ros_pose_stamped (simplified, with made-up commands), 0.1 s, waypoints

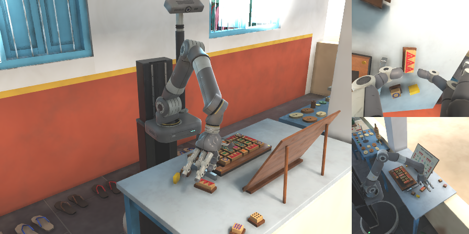R 631 -151 950, 9 -21 -97, 40 -89 23, 32, tips 0 -29 158, 30 125 157, 0 26 160, -30 125 157. Base. Camera 1573 -843 1652, -80 47 -36, 51 86 -2
pose: {position: {x: 0.6311, y: -0.1514, z: 0.9496}, orientation: {x: 0.971, y: 0.207, z: 0.020, w: 0.114}}
gripper: {position: 0.0321}
thumb: {thumb_x: 0.0000, thumb_y: -0.0291, thumb_z: 0.1579}
index: {index_x: 0.0303, index_y: 0.1245, index_z: 0.1569}
middle: {middle_x: 0.0000, middle_y: 0.0263, middle_z: 0.1605}
ring: {ring_x: -0.0303, ring_y: 0.1246, ring_z: 0.1567}
base: {forward: 0.0000, left: 0.0000, turn_left: 0.000}

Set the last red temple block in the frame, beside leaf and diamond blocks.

pose: {position: {x: 0.6373, y: -0.1580, z: 0.9370}, orientation: {x: 0.974, y: 0.193, z: 0.022, w: 0.117}}
gripper: {position: 0.0326}
thumb: {thumb_x: 0.0000, thumb_y: -0.0295, thumb_z: 0.1579}
index: {index_x: 0.0303, index_y: 0.1251, index_z: 0.1573}
middle: {middle_x: 0.0000, middle_y: 0.0256, middle_z: 0.1604}
ring: {ring_x: -0.0303, ring_y: 0.1247, ring_z: 0.1566}
base: {forward: -0.0005, left: 0.0000, turn_left: -0.001}
